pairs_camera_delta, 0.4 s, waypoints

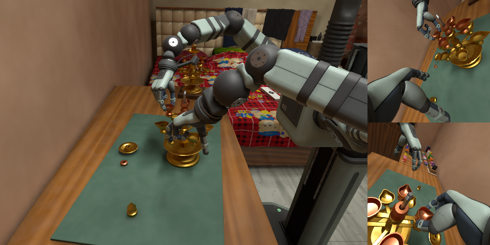R -51 -54 751, 19 92 35, -59 39 -71, 18, tips 13 17 104, 12 57 105, 6 38 52, -8 36 47. L 12 54 576, -3 87 50, 83 30 -47, 81, tips 12 10 103, 20 -89 104, 5 -90 105, -8 -34 55. Base. Camera 547, 2 -87 -50

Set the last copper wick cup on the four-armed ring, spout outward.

R: position x=+0 y=+3 z=+2 rotation rx=-0.1 ry=+0.4 rz=+0.3 grip=-15 thumb thumb_x=+0 thumb_y=+2 thumb_z=+0 index index_x=+0 index_y=-2 index_z=+0 middle middle_x=+0 middle_y=-1 middle_z=+1 ring ring_x=+0 ring_y=-1 ring_z=+1 | L: position x=+0 y=+0 z=+0 rotation rx=+0.0 ry=-0.2 rz=-0.4 thumb thumb_x=+0 thumb_y=-1 thumb_z=+0 index index_x=-1 index_y=+0 index_z=+0 middle middle_x=+0 middle_y=+0 middle_z=+0 ring ring_x=+0 ring_y=+0 ring_z=+0 | base forward=+0 left=+0 turn_left=+0.0
